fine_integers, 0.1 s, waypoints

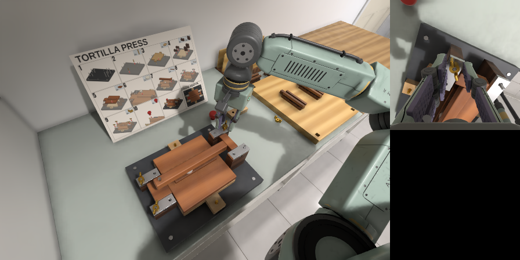R 601 13 1010, 0 0 -100, -73 -68 0, 24. Base. Camera 261 218 1444, 60 -19 -78, -26 -96 3
60106,1286,100991,-28781,12566,78,2427,0,0,0

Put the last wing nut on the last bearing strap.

60132,1147,102316,-28784,12514,64,2427,-40,20,3
